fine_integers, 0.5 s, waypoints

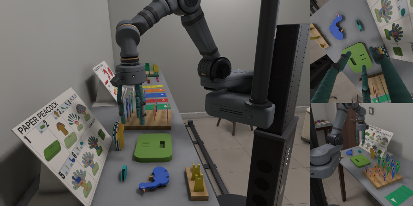R 278 458 175, -1 0 -100, 55 84 -1, 69. Base. Camera -267 940 476, 64 -70 -32, -75 -66 -4
27781,45830,17453,-8983,-30058,66,6878,0,0,0

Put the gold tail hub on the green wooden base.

39761,44416,15447,-14518,-27867,-51,5154,11,-11,1
